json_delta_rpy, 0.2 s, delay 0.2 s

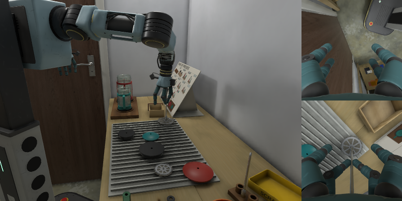R 404 -422 888, 1 8 -100, 99 -17 0, 78, tips 19 -47 131, 19 47 131, -19 8 129, -19 -8 130. L 383 203 999, 0 0 -100, -97 -26 0, 80, tips 19 48 131, 19 -48 131, -19 -48 131, -19 48 131. Base. Camera -470 -758 1201, 86 40 -32, 42 -91 -1

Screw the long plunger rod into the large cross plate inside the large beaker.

{"right": {"position": {"x": 4.9, "y": -2.0, "z": -0.2}, "rotation": {"roll": -0.1, "pitch": 0.0, "yaw": -18.1}}, "left": {"grip": 0.72}}
